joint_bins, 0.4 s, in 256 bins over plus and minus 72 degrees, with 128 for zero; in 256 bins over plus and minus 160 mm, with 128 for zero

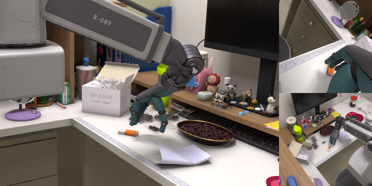R joints 8 68 15 30 -91 -128, 439 31 809, -2 -1 -100, -42 91 0, 82, tips 15 -1 122, 21 96 121, 4 96 123, -13 97 120, -28 95 102. Torso joints 696. Camera -219 -872 1189, 55 80 -25, 83 -56 4

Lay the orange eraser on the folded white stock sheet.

113 126 134 129 131 129 223 128 128 128 128 128 128 128 128 128 128 128 128 128 128 128 128
